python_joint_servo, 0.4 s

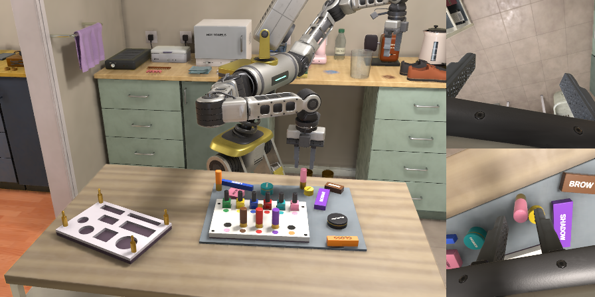R joints 104 67 -99 120 -83 91 -60, 370 -272 94, 0 0 -100, 92 38 0, 35. L joints -11 131 25 85 130 -102 12, 381 398 326, 0 0 -100, 0 100 0, 110. Torso joints 393. Base. Camera 964 -1427 738, -57 71 -42, 79 61 -2
right.servo_j([1.819, 1.172, -1.729, 2.100, -1.450, 1.587, -1.041])
right.gripper.move(0.035)
left.servo_j([-0.184, 2.285, 0.439, 1.476, 2.267, -1.781, 0.213])
left.gripper.move(0.110)
torso.move(0.393)
base.move(0.000, 0.000, 0.000)

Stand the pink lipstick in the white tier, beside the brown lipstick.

right.servo_j([1.764, 1.182, -1.754, 2.113, -1.513, 1.527, -1.030])
